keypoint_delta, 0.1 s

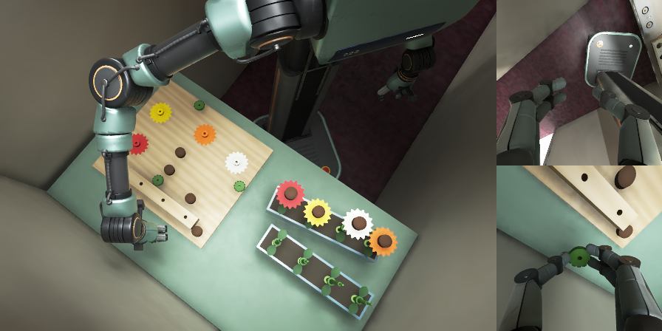R -269 1050 68, 4 100 -1, 100 -4 8, 23, tips 0 -21 145, 12 17 146, -12 20 147. L 504 1156 562, 3 100 0, -96 3 -30, 39, tips 0 29 145, 12 -28 147, -12 -28 147. Base. Camera 1168, 1 97 25, 100 -1 0

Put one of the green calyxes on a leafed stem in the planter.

R546491469514500500485501498t500506498i500497499m500494498 L500500500496500499504500502t500501501i500500500m500500500 B500500500
